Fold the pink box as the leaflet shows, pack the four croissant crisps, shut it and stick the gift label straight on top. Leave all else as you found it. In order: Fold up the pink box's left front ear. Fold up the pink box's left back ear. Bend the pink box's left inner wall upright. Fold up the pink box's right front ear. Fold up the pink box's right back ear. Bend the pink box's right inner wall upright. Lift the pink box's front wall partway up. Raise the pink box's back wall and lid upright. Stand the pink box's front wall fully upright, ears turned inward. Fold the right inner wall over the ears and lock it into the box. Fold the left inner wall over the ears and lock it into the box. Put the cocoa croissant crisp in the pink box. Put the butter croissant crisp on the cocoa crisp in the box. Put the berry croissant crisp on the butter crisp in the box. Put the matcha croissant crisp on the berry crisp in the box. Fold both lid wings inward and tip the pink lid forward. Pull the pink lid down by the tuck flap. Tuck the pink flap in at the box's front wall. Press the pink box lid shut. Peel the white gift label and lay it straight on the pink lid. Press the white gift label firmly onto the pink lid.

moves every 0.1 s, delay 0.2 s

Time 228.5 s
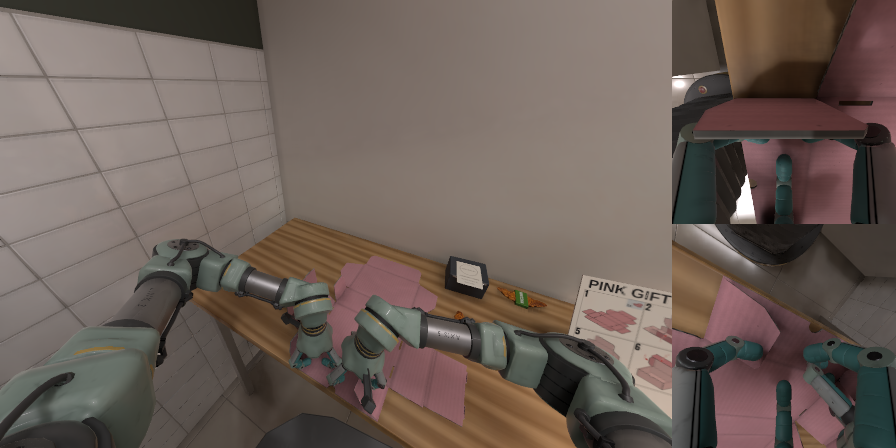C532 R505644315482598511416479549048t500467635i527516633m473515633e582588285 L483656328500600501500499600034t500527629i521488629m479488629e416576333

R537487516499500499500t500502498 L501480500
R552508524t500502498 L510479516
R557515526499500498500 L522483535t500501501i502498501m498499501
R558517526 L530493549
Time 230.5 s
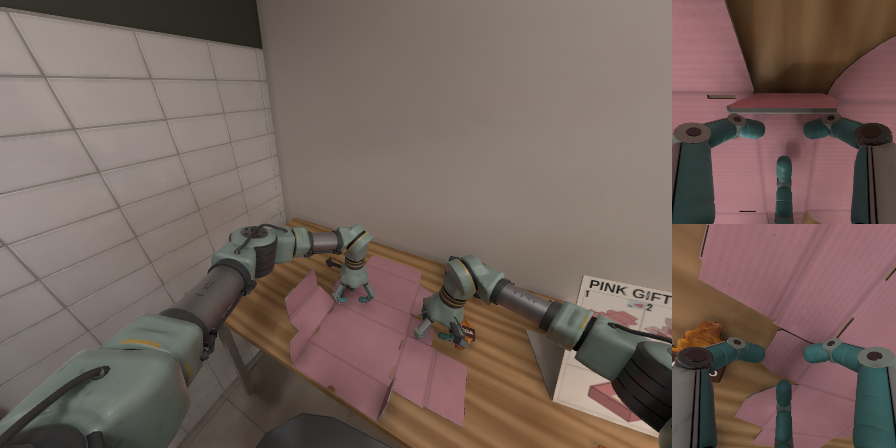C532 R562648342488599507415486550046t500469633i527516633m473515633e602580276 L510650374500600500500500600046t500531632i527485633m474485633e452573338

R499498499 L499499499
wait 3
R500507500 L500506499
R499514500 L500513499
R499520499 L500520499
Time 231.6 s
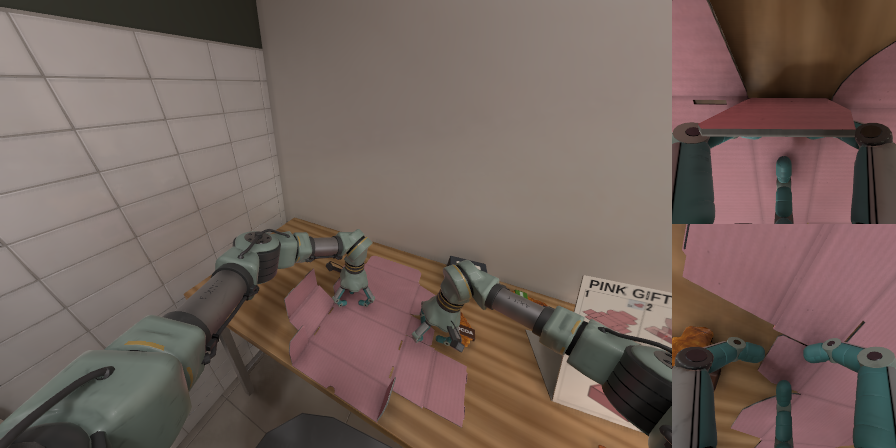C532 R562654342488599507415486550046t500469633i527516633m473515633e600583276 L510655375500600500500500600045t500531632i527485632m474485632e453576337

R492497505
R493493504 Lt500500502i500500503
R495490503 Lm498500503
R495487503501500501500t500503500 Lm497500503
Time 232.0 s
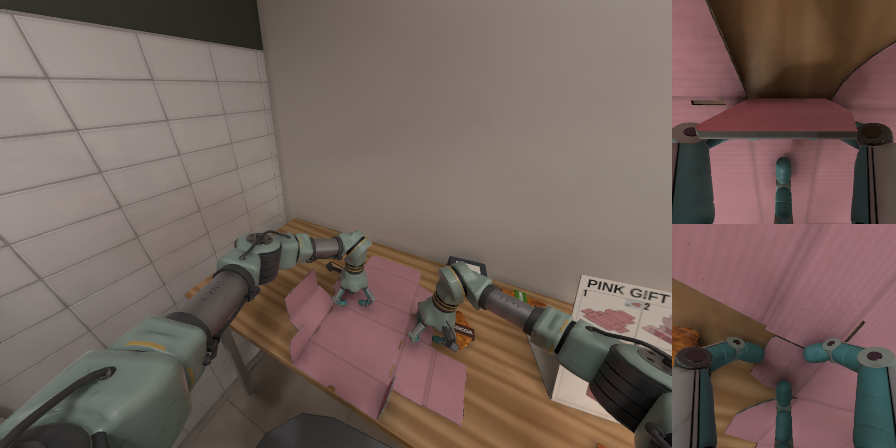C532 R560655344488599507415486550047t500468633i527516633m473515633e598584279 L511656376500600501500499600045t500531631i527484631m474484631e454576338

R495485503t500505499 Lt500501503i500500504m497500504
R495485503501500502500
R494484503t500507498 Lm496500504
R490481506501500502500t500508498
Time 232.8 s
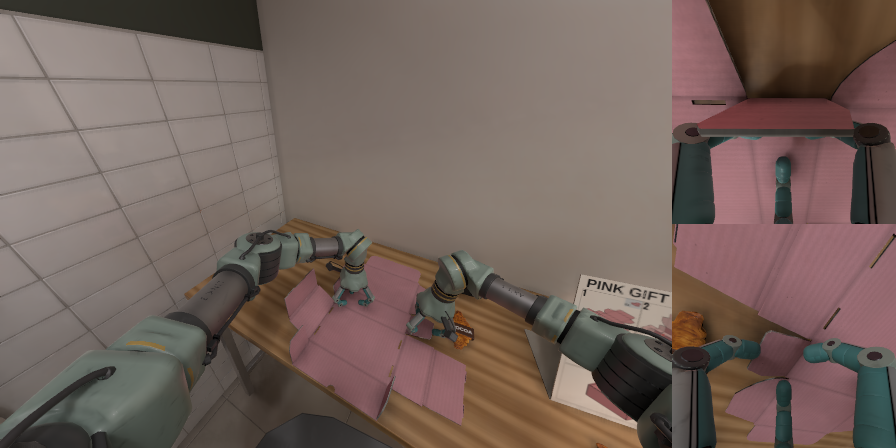C532 R558647346487599508415485551050t500464635i527516633m473515633e598579280 L510655376500600501500499600045t500530632i527484632m474484632e454576339

R466491518503499505500t500512497
R467499518t500506500 Lm494499504
R469505517502500505500
R471510516t500496504 Li501499504
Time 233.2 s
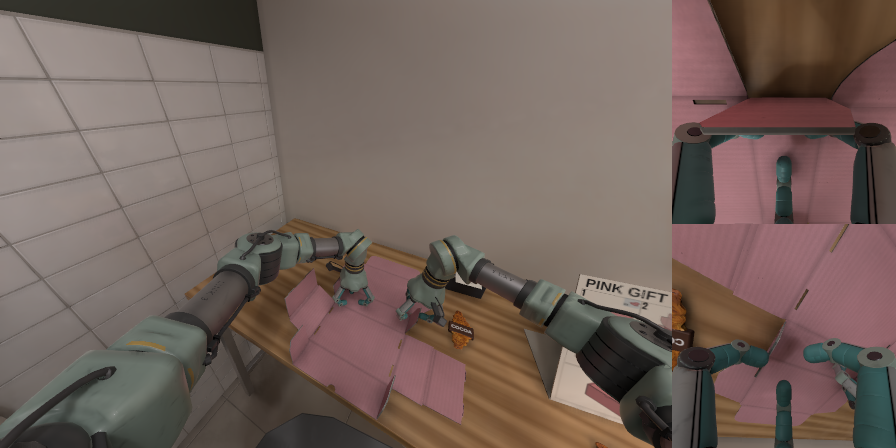C532 R549638352483598510415480550041t500476628i527516633m473515633e593576285 L511655376500600501500499600045t500531633i527485632m474485632e454576339

R474516514t500494504 Lm494499504
R476519513t500493504
R479522512500500499500t500494503 Lm493499504
R481525511500500498500t500495503 Li502499504
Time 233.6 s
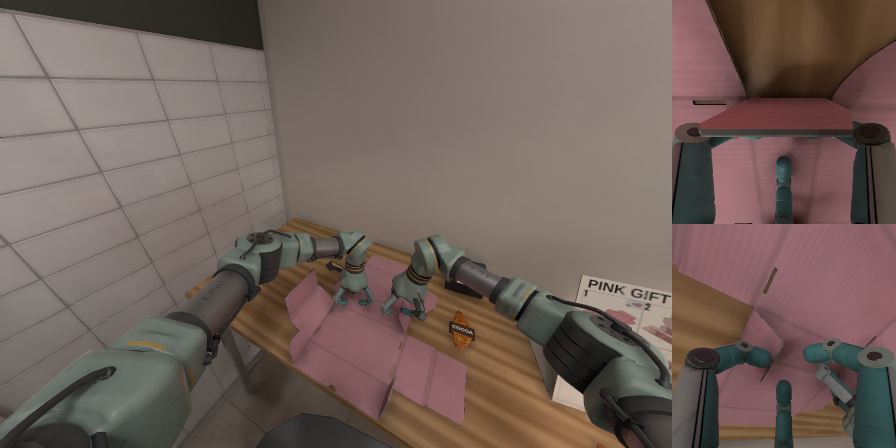C532 R540641357479597512416476549042t500475631i527516633m473515633e584578288 L511655376500600500500500600045t500531633i526485632m474485632e454576338

R484523509499500497500t500496502 Li502499503
R489499506t500497501 Lt500502501
R495470503t500498500 Lm492499503
R499445501 Lm492499504
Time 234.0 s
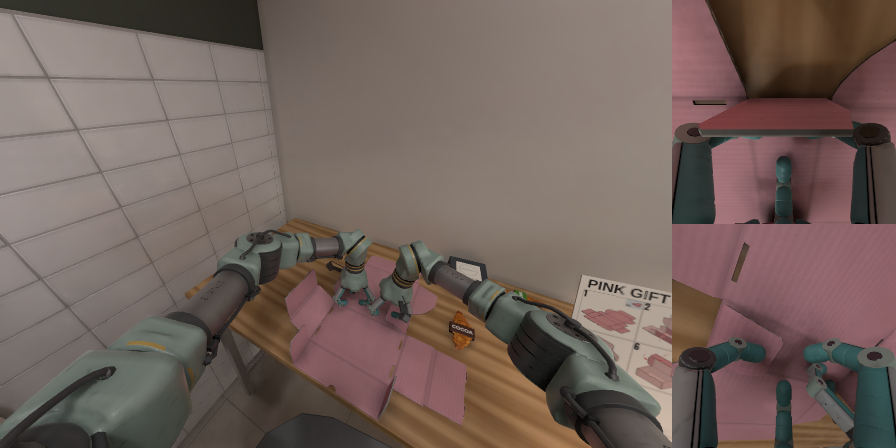C532 R534648360480597511416477549046t500470634i527516633m473515633e574582291 L511655376500600500500500600045t500531633i526485632m474485632e455576338

R501440499
R501456499t500501499 Lt500503502i503499504
Rt500502499 Lm491498504
hold
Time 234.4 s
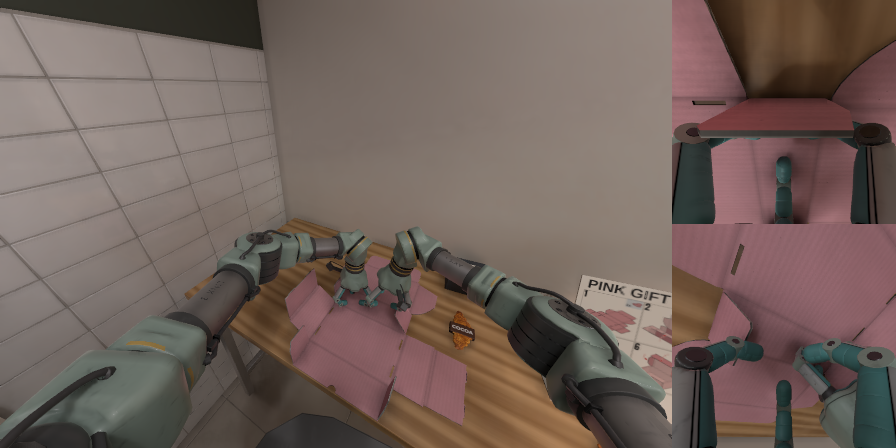C532 R532639361482598511416479550047t500467634i527516633m473515633e575574293 L511655376500600500500500600045t500531632i526485632m474485632e455576338

hold
Li503498504
Lm491498505
Li504498504
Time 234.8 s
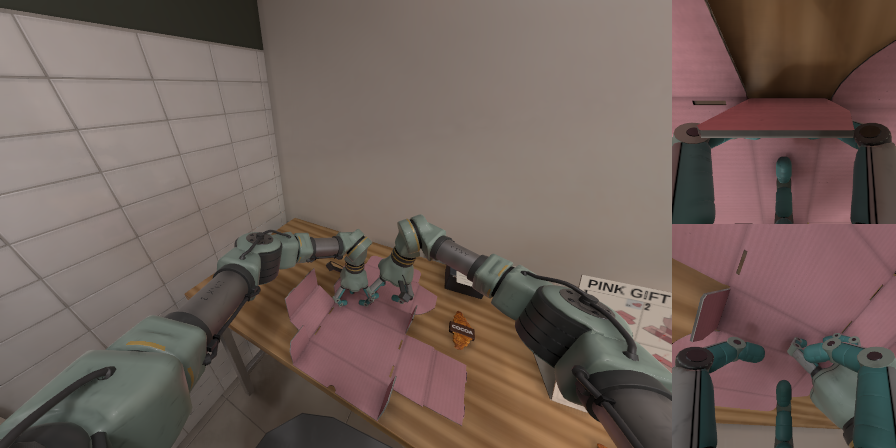C532 R532630361482598511416479549046t500469633i527516633m473515633e576570293 L511655376500600500500500600045t500531632i526485632m474485632e454576338

hold
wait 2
R513504483 L499497498
R525508467499500499500 L499484497t500506505i509495509m486495509
R536512452499500498500 L498476491500493500500t500512513i516491516m479491516
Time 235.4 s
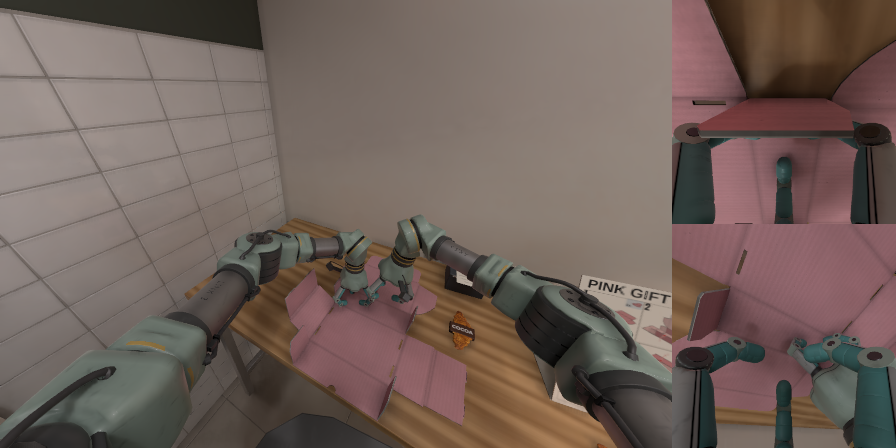C532 R532630361482598511416479549046t500469633i527516633m473515633e576570293 L511655376500600500500500600046t500531632i526485632m473485632e454576338

R538511446499500498500 L497474484501486500500t500520513i525486514m471485513
R538510444 L495480478501480500500t500517508i515492506m487490506
R537510445499500499500 L494487476500478500500t500510502i505497500m500497500
R536511447498500498500 L495494477500477500500t500503499i498501498m507501498
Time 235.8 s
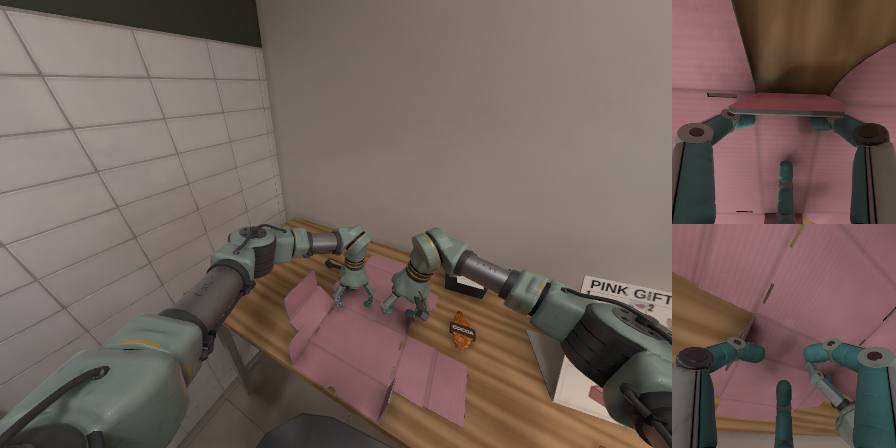C532 R541634347484598510415481550046t500469633i527516633m473515633e591573283 L510650372500600500494500600081t500543644i542475647m452476647e450572337

R537512448 L495498478499477500500t500501500
R537512448498500498500 L495499478500477500500t500501500
R537512447 L495499478500478500500m501500500
R537511447499499498500 L495498478500478500500
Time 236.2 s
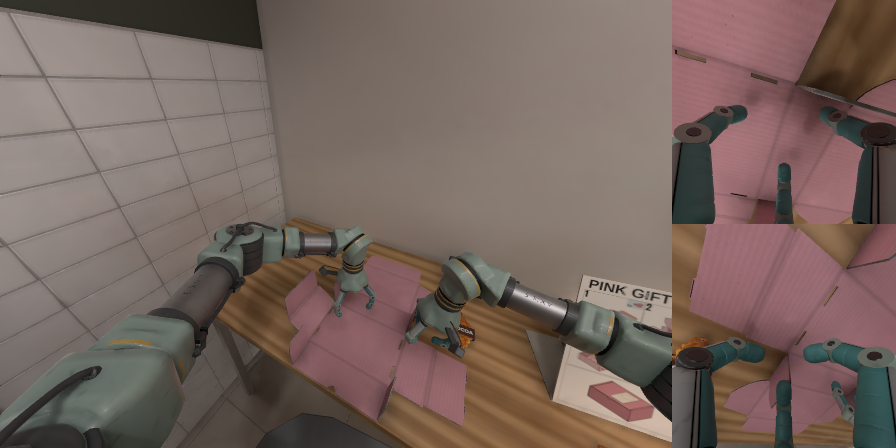C532 R552637332485598510415482550046t500469633i527516633m473515633e608576272 L508647367500600501472499596093t500553646i547473647m452472647e445572339

R535513450 L494499477500478500500
R525517464 L494499478500478500500
R512521481499500499500e507508485 L495499478500478500500
R503518494 L495499479500477500500
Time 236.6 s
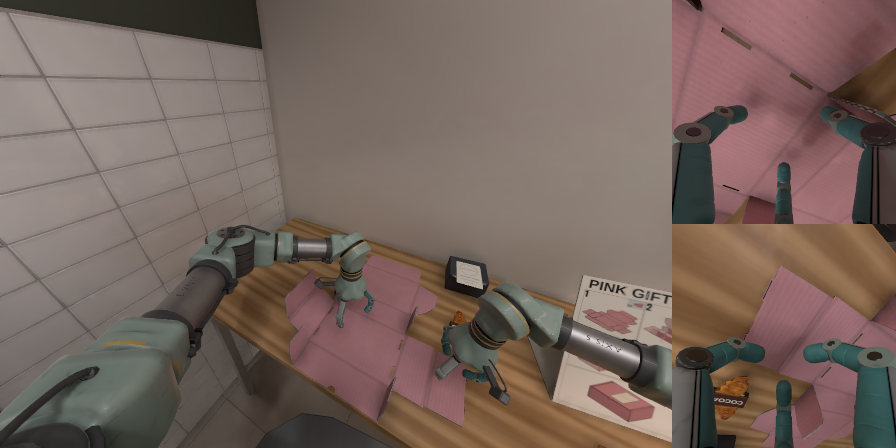C532 R566642313487599508415485550046t500469633i527516633m473515633e620578256 L506647359500600501445499584092t500554647i547473647m453473646e440573338

L494500479500477500500
L494500478499478500500
L495499479500479500500
L496498484500485500500
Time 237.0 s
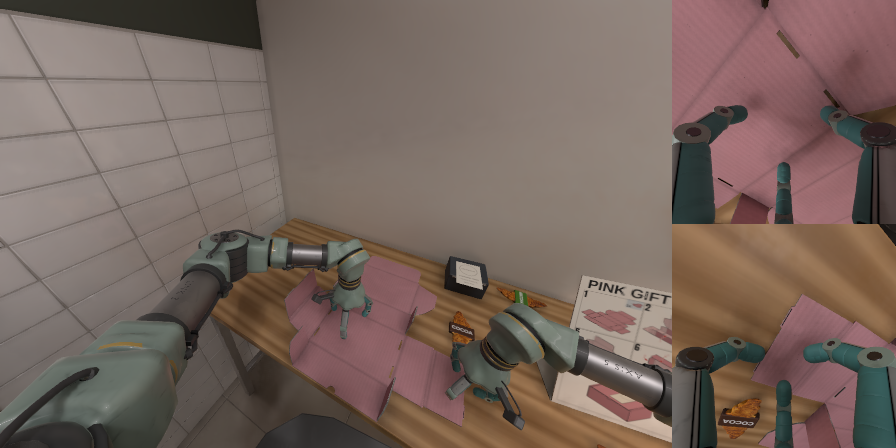C532 R569649308488599507415486550046t500469633i527516633m473515633e622580252 L505647352500600501425499566092t500554647i547473647m453473646e437576337

L498499491
hold
hold
hold
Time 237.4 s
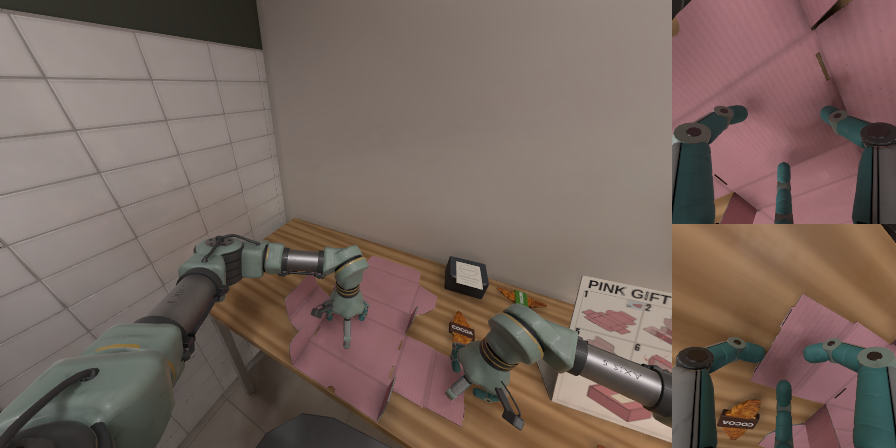C532 R569649308488599507414486550046t500469633i527516633m473515633e622580252 L503647346500600501414499551092t500554647i547473647m453473646e434578337

hold
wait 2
R498498498 L499498499
hold
hold
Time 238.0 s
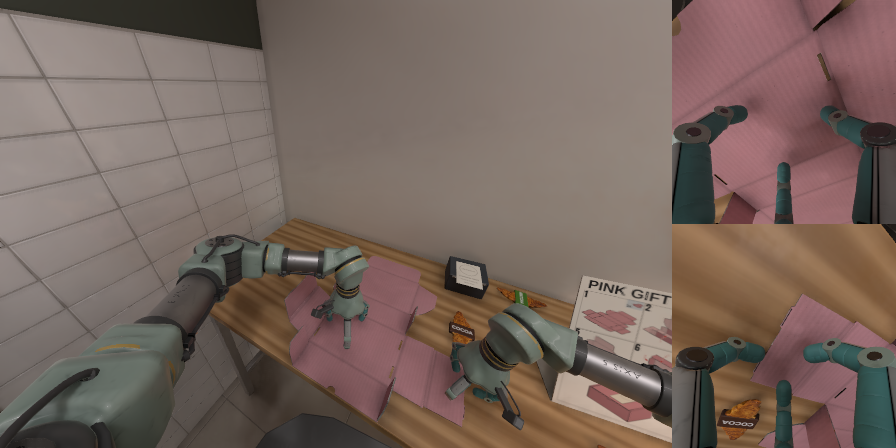C532 R569649308488599507414486550046t500469633i527516633m473515633e622580252 L503648346500600500414499551092t500554647i547473647m453473646e434578337

R499498499
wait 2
R500506499 L500506498
R500514499 L500513498
R500519498 L499520498
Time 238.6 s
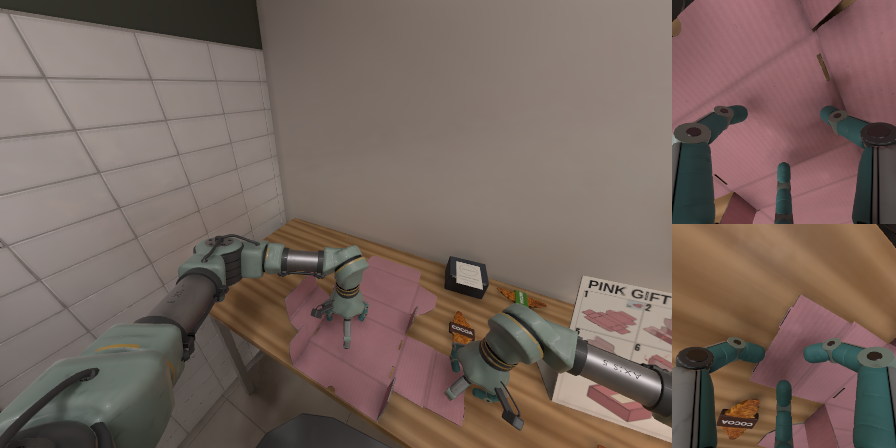C532 R569649308488599507414486550046t500469633i527516633m473515633e622580252 L503647346500600500414499551092t500554647i547473647m453473646e434578336

R499518499 L499520499
R496511501 L499514499
R492505504
R490500506
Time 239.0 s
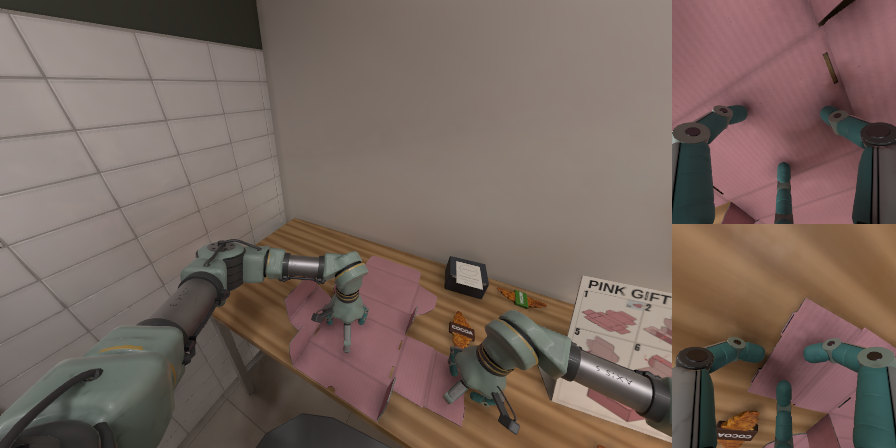C532 R569654308488599507414486550046t500469633i527516633m473515633e622583252 L503652346500600500414500551092t500554647i548473646m454473646e435581336

R490498506 Li498499501
R492494505 Lm499499501
R495489503500500501500
R494480504
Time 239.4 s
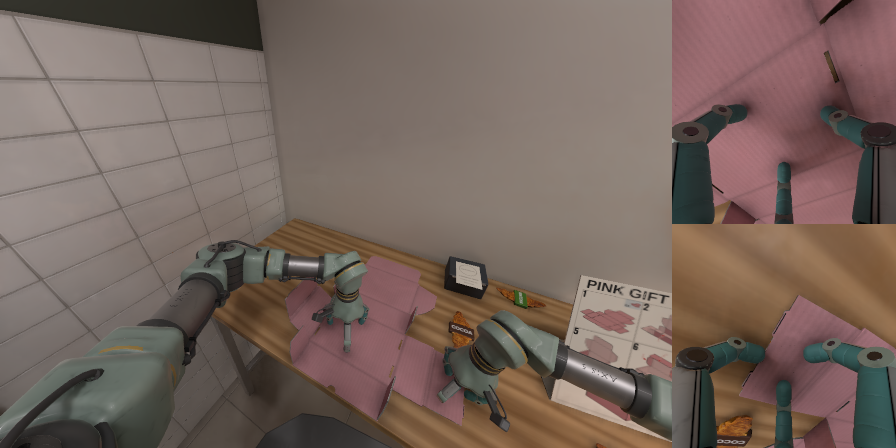C532 R566655310488599507414486550046t500469633i527516633m473515633e620585255 L504652347501600500414501551092t500554646i548474646m454473646e435581337

R492473505501500502500t500504499 Li497498502
R487469507502500502500
R483470509502500503500t500507497
R479472512502499503500t500509496 Li496497502m498498502
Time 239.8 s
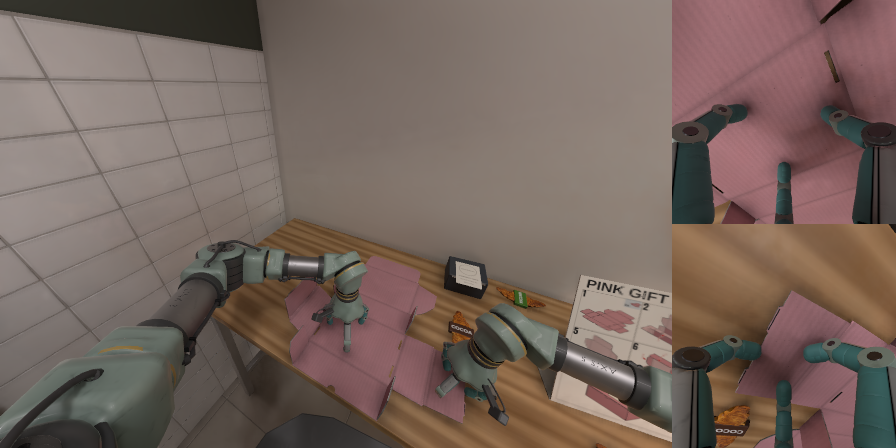C532 R565650311487599507415486550049t500464635i527516633m473515633e619582256 L504652347501600500414501551092t500554646i548474646m454474646e434581337

R480477512502499503500t500511496
R495490503502499503500t500512496 Lt500499500
R514507492502500504500t500512497 Li496496502m498497501
R529529484
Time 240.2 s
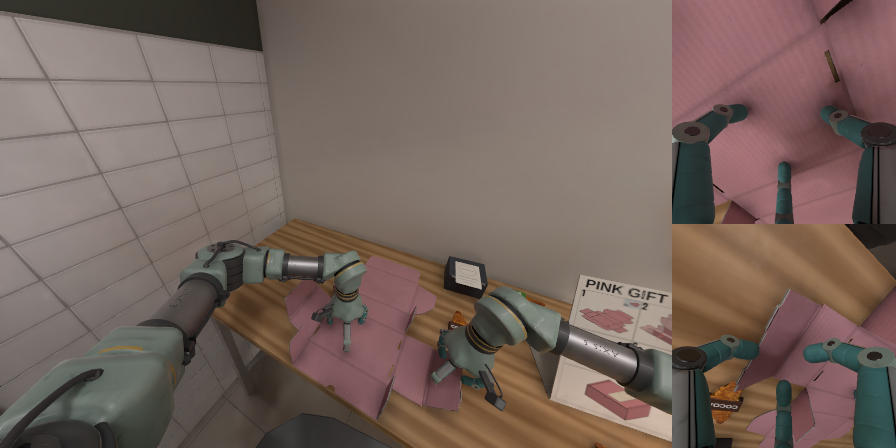C532 R560641314485598509415483550050t500464633i527516633m473515633e618579260 L503652347501600500414501551092t500554647i548474646m454474647e434581337

R529540483e515518468
R511534493t500497502 Lt500501500i495497501m497498501
R491517504t500494502
R478494512
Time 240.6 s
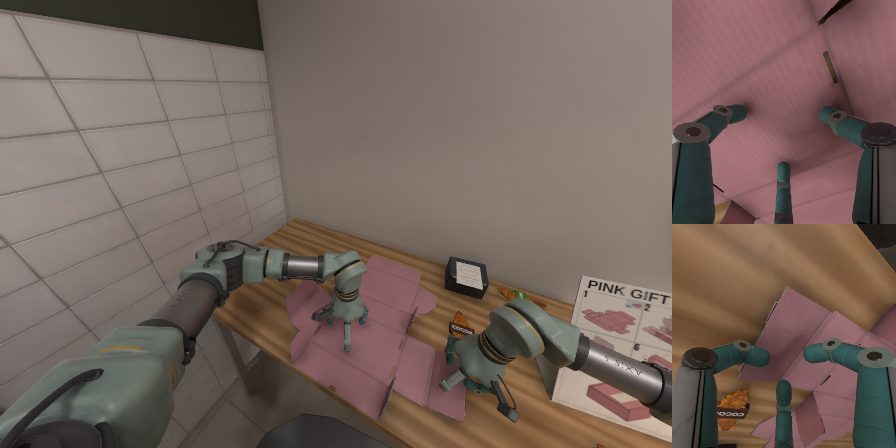C532 R565645311482598510416479550042t500475630i527516633m473515633e623582252 L504652347501600499414501551092t500553646i548473647m454473647e435581337

R477478513
R474469515
R471469516t500507499i496498500m504498500
R469476517i490494500m511494500 Li494495501m497496500
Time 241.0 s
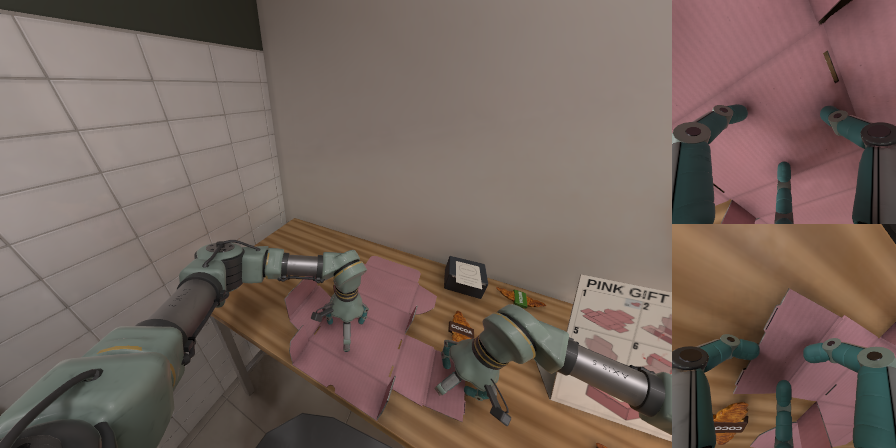C532 R564649312482598510416480550052t500461634i527516633m473515633e621583255 L503651347501600500414501551092t500554646i548474647m454474647e434581337

R468486517i490494500
R469498517i497498499m502499499 Lm497496500
R472508515t500512500i500500498m500500498
R481513510500499501500i501500497m499500497 Li495495501
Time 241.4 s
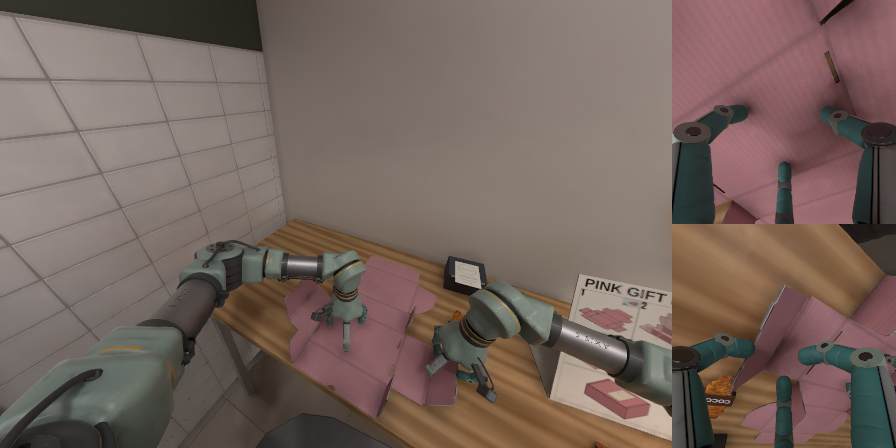C532 R557640316483598510416481550045t500458633i522513633m479512633e616578263 L503652348501600500414501551091t500554646i547474647m453474647e434581337

R493506504500500500500t500508498i497498498m503498498 Lm497497501
R501504499500500498500t500507498i496498498m504498498 L499511498
R506503496499500498500t500506498i496498499 Lm497498501
R508502495499500498500t500507498i495497498m505497498
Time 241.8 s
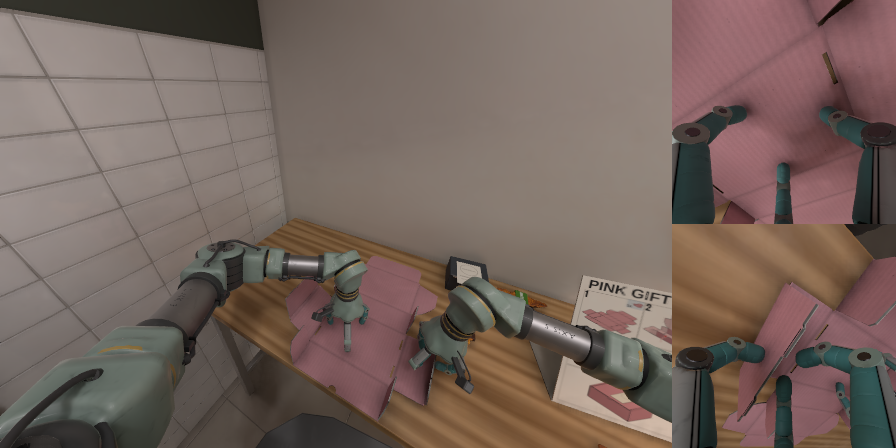C532 R550642320483598510415480550033t500470632i519511630m481511631e612580267 L504652347501600499414501551092t500553646i547472646m453472646e435581337

R510500494499500498500t500506498i495497498m506497498 Lt500501500
R508500495499500498500t500506499i495497498m506497498
Rt500506499i495497498m506497498 Li494497501
Rt500506499i495497498m505497498 Lt500502500
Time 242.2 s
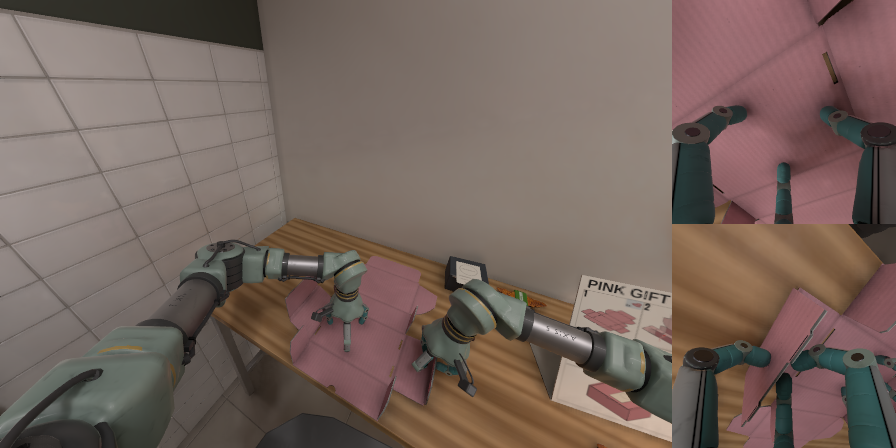C532 R552643319485599509415483550020t500477630i514508629m487508629e613580267 L504652347501600499414501551092t500553646i547472646m453473646e435581337

R500499500t500506498i494497498m505497498 Lt500502501
Rt500507498i494497498m505497498
Rt500507498i494497498m506497498
Rt500506499i494497498m506497499
